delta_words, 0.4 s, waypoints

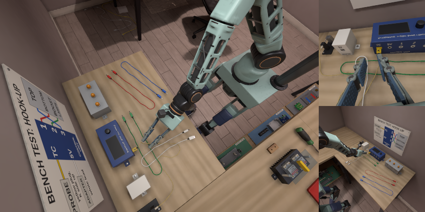R 2 644 91, -54 63 -56, -72 -1 69, 29. Camera 744, 7 93 37, 100 -7 0

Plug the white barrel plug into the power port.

R right 21 down 3 away 1 tipaway 1 ccw 26 tipright 1
